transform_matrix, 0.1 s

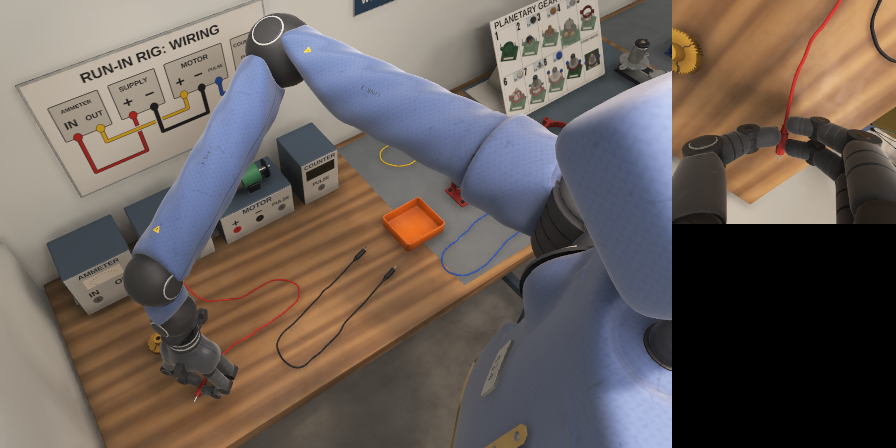R 657 -77 57, -1 6 -100, -100 -8 0, 4, tips 0 -15 158, 15 12 160, -15 12 160. Base. Camera 241 258 1142, 21 -58 -79, -95 -30 -3
matrix: 0.082 -0.997 -0.009 0.657 -0.995 -0.082 0.057 -0.077 -0.058 0.004 -0.998 0.057; gripper: 0.004; thumb: 0.000 -0.015 0.158; index: 0.015 0.012 0.160; middle: -0.015 0.012 0.160
base: 0.000 0.000 0.000

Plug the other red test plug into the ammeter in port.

matrix: -0.121 -0.993 0.003 0.679 -0.991 0.121 0.059 -0.073 -0.059 0.004 -0.998 0.102; gripper: 0.000; thumb: 0.000 -0.012 0.157; index: 0.015 0.010 0.159; middle: -0.015 0.010 0.159
